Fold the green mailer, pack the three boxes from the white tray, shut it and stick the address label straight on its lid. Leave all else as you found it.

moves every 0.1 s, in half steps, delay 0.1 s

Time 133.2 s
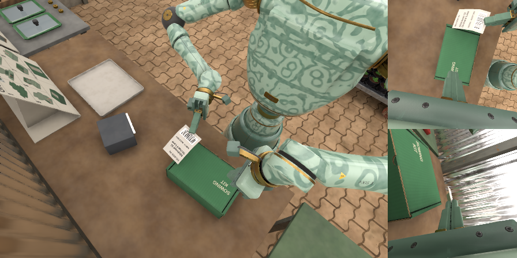C559 R513652338474515405488401488000e491624452 L533634301471593523561499580000e623590291

R576508438497482503500e518528432 L432572540502500506500
R553528449497486503500e522528446 L439568537502498506500
R531544463498492501500e523526462 L449560533502498506500
R513534481 L470536520
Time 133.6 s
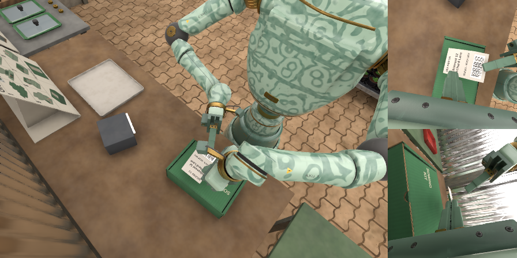C559 R527656325485512402491401489000e494631438 L519648309468591526561499579000e611599298

hold
hold
hold
R500500500
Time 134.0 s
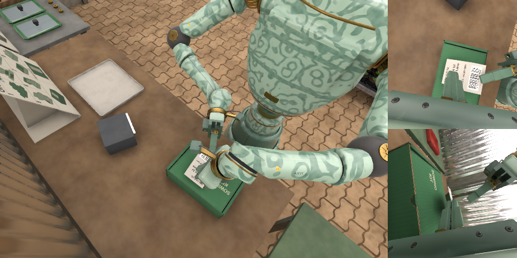C559 R528659323485512402491401489000e496633435 L516651310466591526561500579000e608602301

hold
L500500500
hold
L500500500
